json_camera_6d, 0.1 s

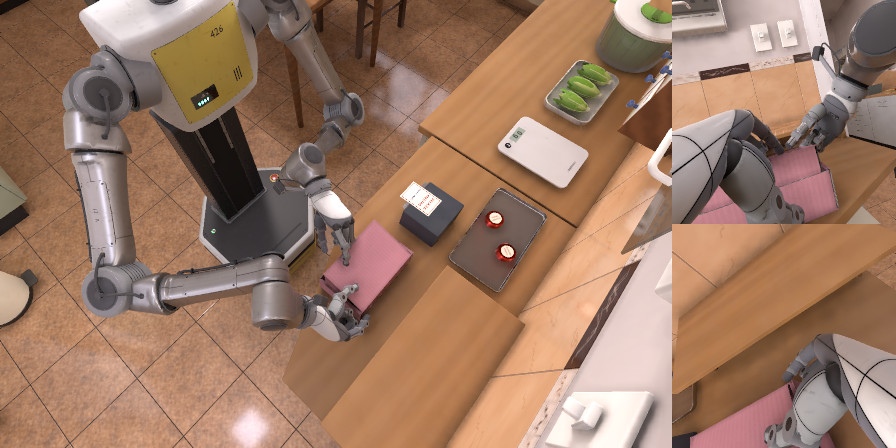R 55 183 823, 62 -35 70, 31 93 20, 40, tips 12 12 134, 17 89 136, 7 47 77, -11 44 68. L -5 72 865, 6 92 38, -63 -26 73, 46, tips 12 -9 134, 16 -95 135, 7 -47 80, -11 -44 71. Base. Camera 896, -1 -43 -90
{"right": {"position": [0.055, 0.183, 0.823], "rotation": [0.720, -0.092, -0.688, 0.307, 0.931, 0.196], "gripper": 0.040, "thumb": [0.012, 0.012, 0.134], "index": [0.017, 0.089, 0.136], "middle": [0.007, 0.047, 0.077], "ring": [-0.011, 0.044, 0.068]}, "left": {"position": [-0.005, 0.072, 0.865], "rotation": [-0.774, 0.285, -0.565, -0.630, -0.263, 0.730], "gripper": 0.046, "thumb": [0.012, -0.009, 0.134], "index": [0.016, -0.095, 0.135], "middle": [0.007, -0.047, 0.080], "ring": [-0.011, -0.044, 0.071]}, "base": [0.000, 0.000, 0.000]}

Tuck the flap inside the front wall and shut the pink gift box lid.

{"right": {"position": [0.048, 0.192, 0.815], "rotation": [0.714, -0.101, -0.692, 0.309, 0.933, 0.183], "gripper": 0.042, "thumb": [0.012, 0.011, 0.134], "index": [0.017, 0.091, 0.136], "middle": [0.007, 0.047, 0.080], "ring": [-0.011, 0.043, 0.072]}, "left": {"position": [-0.010, 0.075, 0.879], "rotation": [-0.747, 0.300, -0.594, -0.665, -0.329, 0.670], "gripper": 0.046, "thumb": [0.011, -0.009, 0.134], "index": [0.016, -0.094, 0.135], "middle": [0.007, -0.047, 0.080], "ring": [-0.011, -0.043, 0.071]}, "base": [0.000, 0.000, 0.000]}
